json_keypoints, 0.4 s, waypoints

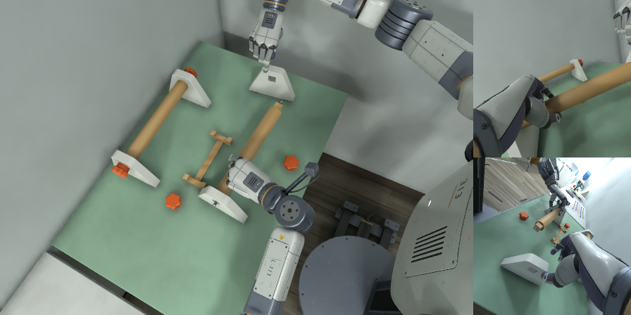R 586 -349 947, -2 12 -99, -14 98 12, 28, tips 15 17 125, 15 76 126, 6 43 74, -10 40 66, -21 39 60. L 517 -39 899, 49 -34 -80, -85 1 -53, 20, tips 14 -22 124, 15 -68 125, 7 -44 64, -9 -41 57, -20 -38 54. Base. Camera 330 239 1653, 25 -35 -90, -88 -48 -5
{"right": {"points": [588.1, -363.6, 1066.0, 589.6, -372.5, 944.0, 582.9, -325.4, 949.9], "thumb": [15.3, 17.0, 124.5], "index": [14.9, 76.5, 125.6], "middle": [6.3, 43.4, 74.1], "ring": [-9.6, 39.8, 65.7], "little": [-20.9, 38.9, 59.7]}, "left": {"points": [458.0, 1.2, 995.7, 500.2, -39.0, 888.9, 534.1, -39.4, 909.9], "thumb": [14.4, -21.5, 124.3], "index": [14.8, -68.3, 124.9], "middle": [6.5, -44.4, 63.7], "ring": [-9.4, -41.1, 57.0], "little": [-20.4, -38.5, 53.5]}, "base": [0.0, 0.0, 0.000]}

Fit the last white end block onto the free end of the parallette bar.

{"right": {"points": [588.7, -362.4, 1051.2, 589.6, -367.0, 929.7, 584.2, -328.6, 934.5], "thumb": [15.3, 22.0, 124.5], "index": [14.9, 69.4, 125.6], "middle": [6.3, 43.4, 74.3], "ring": [-9.6, 39.9, 65.4], "little": [-21.0, 39.0, 59.4]}, "left": {"points": [457.2, 1.5, 996.8, 506.1, -38.8, 894.1, 527.0, -39.1, 907.2], "thumb": [16.1, -40.9, 120.0], "index": [17.4, -51.1, 120.0], "middle": [6.5, -44.5, 63.7], "ring": [-9.6, -40.8, 57.5], "little": [-19.7, -38.4, 53.9]}, "base": [0.0, 0.2, 0.000]}
